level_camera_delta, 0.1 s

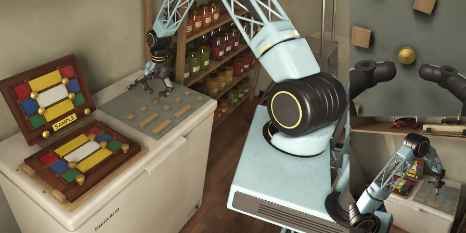R -61 747 1214, -5 100 2, -92 -5 39, 29, tips 0 -27 158, 30 124 157, 0 25 160, -30 122 159. Base. Camera 1649, 2 58 81, 100 -4 0

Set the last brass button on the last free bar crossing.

R499503500500500500501t500500500i500500500m500500500r500504496
